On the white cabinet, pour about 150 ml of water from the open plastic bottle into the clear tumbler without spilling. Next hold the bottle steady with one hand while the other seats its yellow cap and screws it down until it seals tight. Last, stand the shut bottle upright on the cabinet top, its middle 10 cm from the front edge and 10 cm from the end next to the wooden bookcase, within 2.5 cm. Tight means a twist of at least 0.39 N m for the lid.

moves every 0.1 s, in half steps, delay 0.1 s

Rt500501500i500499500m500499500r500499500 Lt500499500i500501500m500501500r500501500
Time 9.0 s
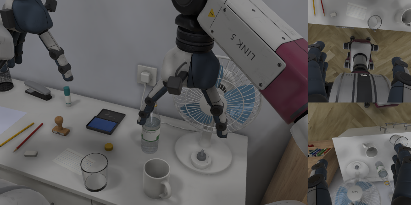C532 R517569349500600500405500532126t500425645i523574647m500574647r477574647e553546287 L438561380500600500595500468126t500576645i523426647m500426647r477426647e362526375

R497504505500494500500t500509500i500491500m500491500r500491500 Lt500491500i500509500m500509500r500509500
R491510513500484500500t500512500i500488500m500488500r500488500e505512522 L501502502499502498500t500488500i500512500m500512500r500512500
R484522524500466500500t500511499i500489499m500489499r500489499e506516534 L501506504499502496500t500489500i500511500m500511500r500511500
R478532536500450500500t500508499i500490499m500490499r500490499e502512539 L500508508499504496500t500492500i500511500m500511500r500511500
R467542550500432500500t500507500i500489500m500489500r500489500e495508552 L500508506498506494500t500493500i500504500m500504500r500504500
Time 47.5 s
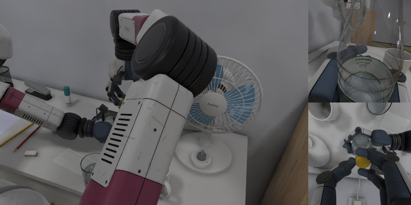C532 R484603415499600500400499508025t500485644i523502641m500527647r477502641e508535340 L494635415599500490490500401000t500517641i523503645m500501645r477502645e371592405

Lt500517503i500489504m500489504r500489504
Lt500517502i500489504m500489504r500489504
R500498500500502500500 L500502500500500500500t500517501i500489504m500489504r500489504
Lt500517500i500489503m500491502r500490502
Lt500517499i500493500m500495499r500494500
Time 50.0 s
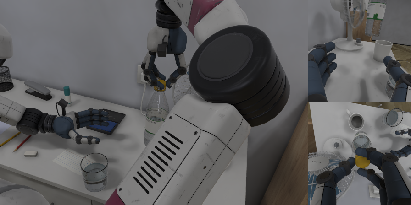C532 R513574396499600500400499510025t500484645i523502642m500526648r477501641e529532319 L458632417600500491491500400096t500558645i523445647m500444646r477445647e341584402

R575498452i500501500 L473494502
R575512452t500517493m500467486
R573524452
R568534456 L500500500
R565544459e552542459
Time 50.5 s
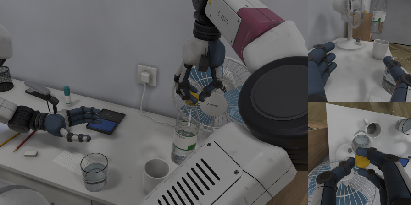C532 R533578383499600500400499510025t500484645i523503642m500526648r477501641e541537306 L455631417600500491491500400096t500558645i523444647m500444647r477444647e338582401

R559552461e555554462 Lt500499500
R556558464e548552464
R549560468e542552466
R540556473e537552470
R533552477
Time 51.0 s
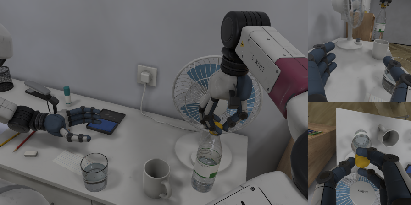C532 R546594374499600500400499510025t500483645i523503642m500526648r477502641e554551296 L455631417600500491491500400096t500557645i523444647m500444647r477444647e338582401

R526544484
R518536490
R510530493
R507524496
R503518497
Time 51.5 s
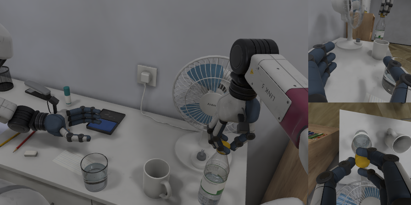C532 R551604371500600500400500510025t500483645i523503642m500526647r477502642e557557293 L455631417600500491491500400096t500557645i523444647m500444647r477444647e338582401

R501516497
R501512497
R502510499
R500508500
R500504500
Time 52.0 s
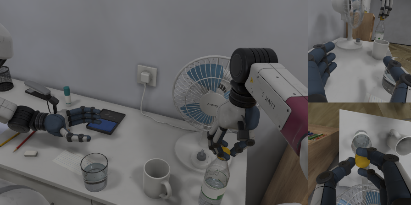C532 R552607371500600500400500510025t500483645i523503642m500526647r477502642e558558292 L455631417600500491491500400096t500557645i523444647m500444647r477444647e338582401

R500502500
hold
hold
R500498500
hold
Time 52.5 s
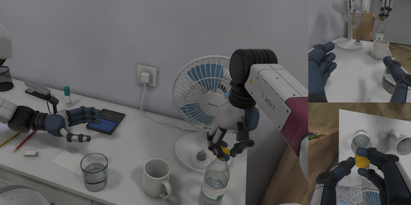C532 R552607371499600500400499510025t500483645i523503642m500526647r477502642e558558292 L455631417600500491491500400096t500557645i523444647m500444647r477444647e338582401

hold
hold
R500502500t500516494m500473491
Rt500507498m500487497
Rt500499500m500501500
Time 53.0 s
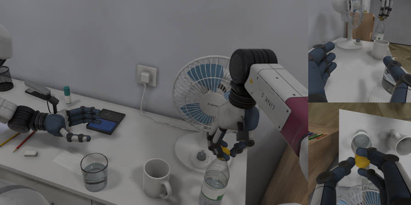C532 R551607371500600500400500510026t500483646i523503642m500526648r477502642e558558292 L455631417600500491491500400096t500557645i523444647m500444647r477444647e338582401

Rt500498500i500502500m500502500r500502500
Rt500497499i500504500m500502499r500504500
R500500500t500496500i500505501m500503500r500505501
Rt500490500i500517503m500509499r500519503
Rt500488500i500523504m500512499r500525504
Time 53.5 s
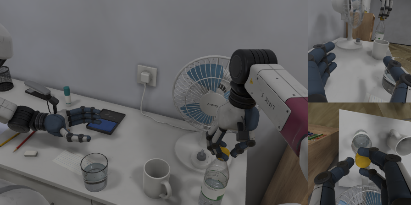C532 R552607371500600500400500510037t500478645i523509643m500532647r477509643e558558292 L455631417600500491491500400096t500557645i523444647m500444647r477444647e338582401

Ri500524503m500511498r500529503
Ri500518502m500504499r500518502
Ri500506501m500497500r500505501
R500498500i500499501m500493501r500497501
R500494500i500497500m500491500
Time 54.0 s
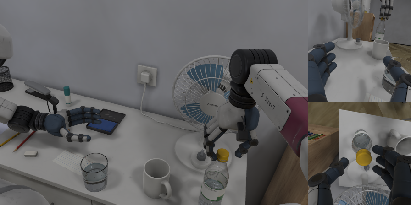C532 R552607371500600500400500510052t500468645i523532647m500538646r477533646e558558292 L455631417600500491491500400096t500557645i523444647m500444647r477444647e338582401

R500484500m500492500
R500472500
R498460494
R496452487
R493444477e500496485
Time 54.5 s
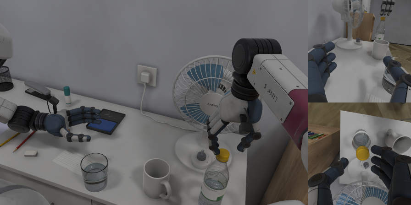C532 R551599369500600500400500510045t500468645i523530646m500530646r477530647e557555291 L455631417600500491491500400096t500557645i523444647m500444647r477444647e338582401

R489440470e503502489
R492450473
R494466481
R497482490
R499494496
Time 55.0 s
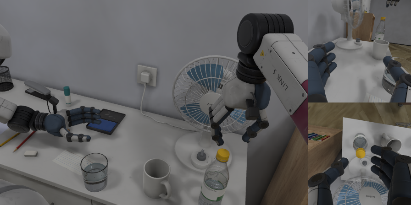C532 R549588364500600500400500510044t500468645i523530646m500530646r477530647e557555288 L455631417600500491491500400096t500557645i523444647m500444647r477444647e338582401

hold
hold
hold
hold
hold
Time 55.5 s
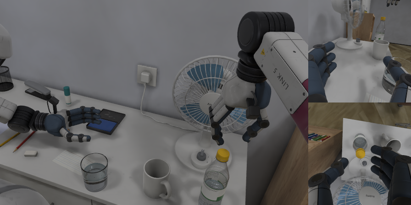C532 R549588364500600500400500510044t500468645i523530646m500530646r477530647e557555288 L455631417600500491491500400096t500557645i523444647m500444647r477444647e338582401

hold
hold
hold
hold
hold
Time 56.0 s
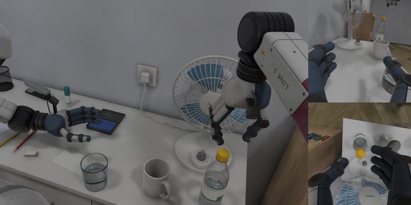C532 R549588364500600500400500510044t500468645i523530646m500530646r477530647e557555288 L455631417600500491491500400096t500557645i523444647m500444647r477444647e338582401

hold
hold
hold
hold
hold
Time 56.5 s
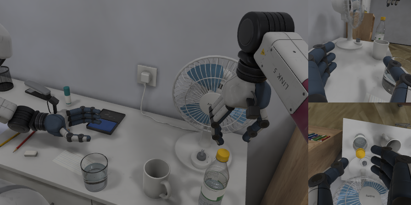C532 R549588364500600500400500510044t500468645i523530646m500530646r477530647e557555288 L455631417600500491491500400096t500557645i523444647m500444647r477444647e338582401

done
